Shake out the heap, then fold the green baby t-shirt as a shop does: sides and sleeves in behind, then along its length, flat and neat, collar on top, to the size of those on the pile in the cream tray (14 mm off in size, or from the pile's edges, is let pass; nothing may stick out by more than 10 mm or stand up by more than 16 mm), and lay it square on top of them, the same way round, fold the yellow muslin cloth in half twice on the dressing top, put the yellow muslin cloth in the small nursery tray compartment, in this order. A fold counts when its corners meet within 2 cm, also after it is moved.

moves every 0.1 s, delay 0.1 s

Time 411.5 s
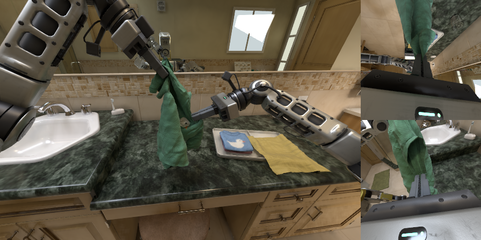C528 R511547340408539497497500600004e602551288 L491513337559578522490480598002e422524293 E496528

hold
hold
R502507500500500497515
R503508500500500497532
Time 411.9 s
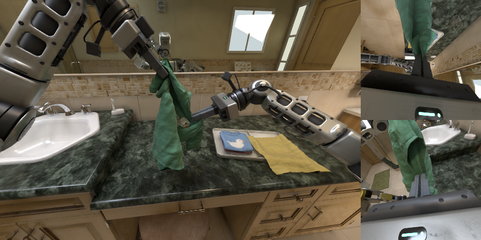C528 R511547340408539497497500600007e602551288 L491513337559578522490480598002e422524293 E496528

R503508501
R503503501501499499506
R506507501502497500500
R510513501502494502504
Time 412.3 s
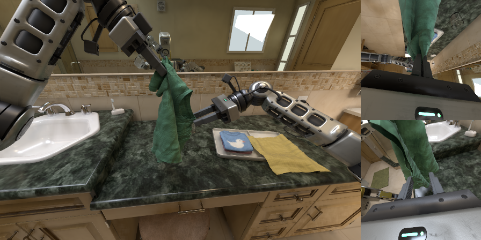C528 R513551341409541496495499600041e602551287 L490511337560577522490480597002e422524293 E496528

R515521502504491504500 L500500500
R520527502506488505503
R523530502507486506500
R522531503507486508500
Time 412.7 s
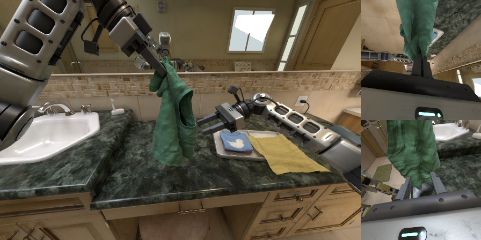C528 R521561342408535483479490597048e601558287 L490511337560577522490480597002e421524293 E496528

R519527503506488508500
R515521502505491506500
R508511500503495503500
R503504500501498501503
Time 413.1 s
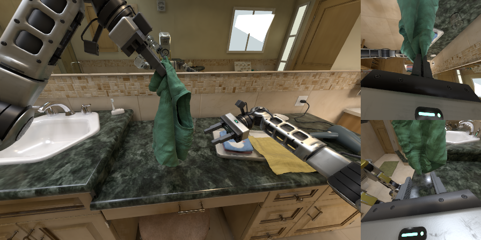C528 R527570342408528473467481593048e597562288 L490511337560577522490480597002e421524293 E496528

hold
hold
hold
hold
